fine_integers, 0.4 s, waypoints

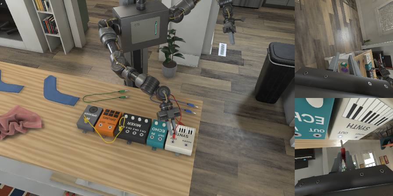R 892 -173 116, 82 -9 -56, 10 99 -1, 12. L 485 468 250, 75 -19 -64, 30 -76 58, 28. Base. Camera 1459 -566 1058, -64 28 -71, 40 92 0
89206,-17335,11575,1100,21606,-666,1204,48480,46805,25039,23910,7425,10035,2845,0,0,0

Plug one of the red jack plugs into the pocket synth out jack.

89142,-17388,11218,1125,21634,-611,30,48472,46795,25049,23910,7424,10037,2845,2,0,-3
